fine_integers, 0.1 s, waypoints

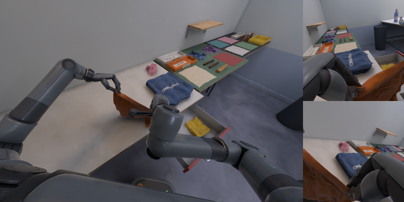R 414 50 1052, 23 27 -93, 97 -13 20, 0, tips 14 42 124, 24 49 125, 6 53 125, -13 48 121. L 513 260 1046, -19 -48 -86, -79 59 -16, 0, tips 15 -43 122, 24 -50 125, 6 -50 126, -13 -48 121. Base. Head 9 49. Camera 128 12 1438, 65 10 -75, 15 -99 0
41416,5031,105241,-22556,-20444,-5532,0,1424,4226,12365,2367,4938,12460,560,5265,12519,-1263,4777,12077,51284,26019,104560,11508,-24402,5172,0,1482,-4270,12204,2373,-5003,12479,560,-4977,12601,-1264,-4798,12117,0,0,0,1504,8490

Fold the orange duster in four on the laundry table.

42498,4422,106708,-22061,-20241,-5099,0,2293,8063,10151,2170,2576,11165,560,3925,11835,-1241,4836,12077,52423,25526,106029,11042,-24607,5261,49,2200,-7620,10301,2172,-2696,11278,560,-3625,11793,-1308,-4784,12116,61,0,3,1576,8427
